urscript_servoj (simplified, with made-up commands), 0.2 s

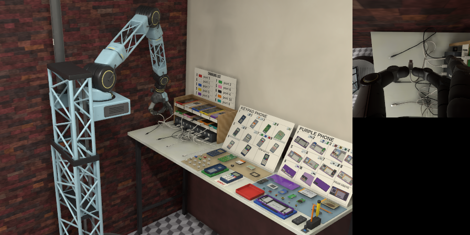R joints -21 53 7 106 27 14 -1, 647 351 144, 7 25 -97, 100 -2 6, 4, tips 0 -16 158, 30 94 176, 0 11 160, -30 96 176. Torso joints 763. Camera -784 -1840 1063, 55 76 -34, 81 -58 1
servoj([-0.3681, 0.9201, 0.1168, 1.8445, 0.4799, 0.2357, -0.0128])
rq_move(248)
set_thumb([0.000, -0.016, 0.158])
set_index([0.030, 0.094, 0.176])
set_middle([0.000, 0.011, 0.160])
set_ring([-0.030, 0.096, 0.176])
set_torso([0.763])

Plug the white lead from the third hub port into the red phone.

servoj([-0.4452, 0.8890, 0.0608, 1.8771, 0.6928, 0.0787, 0.2498])
rq_move(255)
set_thumb([0.000, -0.007, 0.152])
set_middle([0.000, -0.004, 0.151])
set_ring([-0.030, 0.095, 0.176])
